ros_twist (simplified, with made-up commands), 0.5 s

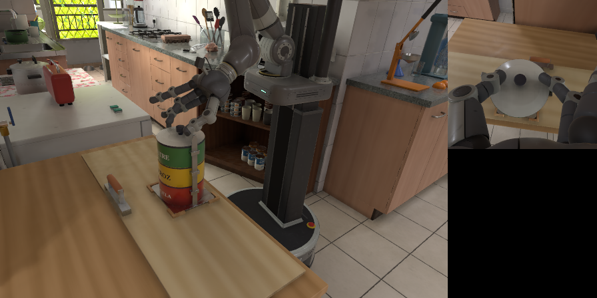R 610 356 237, 78 20 -59, 25 -97 0, 60, tips 0 -42 176, 30 123 158, 0 41 178, -30 119 162. Camera 861 1076 559, -42 -78 -46, -89 45 4

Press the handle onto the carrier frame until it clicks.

twist: {linear: {x: 0.140, y: -0.031, z: 0.000}, angular: {x: -0.10, y: 0.42, z: -0.10}}
gripper: {position: 0.110}
thumb: {thumb_x: 0.000, thumb_y: -0.029, thumb_z: 0.000}
index: {index_x: 0.000, index_y: 0.004, index_z: -0.005}
middle: {middle_x: 0.000, middle_y: 0.029, middle_z: 0.000}
ring: {ring_x: 0.000, ring_y: 0.002, ring_z: 0.000}
